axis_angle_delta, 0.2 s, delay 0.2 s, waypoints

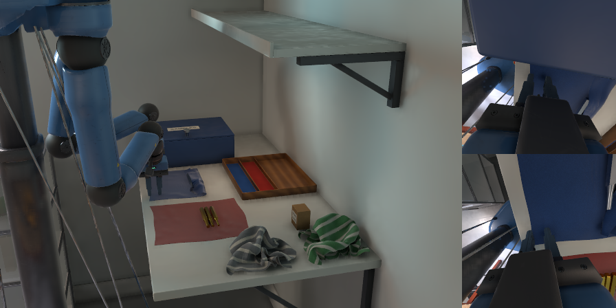R 257 121 25, 2 19 -98, 100 -8 0, 23. L 278 299 25, 0 4 -100, 100 -8 0, 23. Base. Camera 71 -1374 709, 28 90 -35, 95 -30 -1

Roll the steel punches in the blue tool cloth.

right position: 0.2 -0.1 -0.8; rotation: 0.87 0.47 0.14 0.3
left position: 0.0 0.0 -1.0; rotation: -0.97 -0.25 0.05 0.4
base: 0.0 0.0 0.0
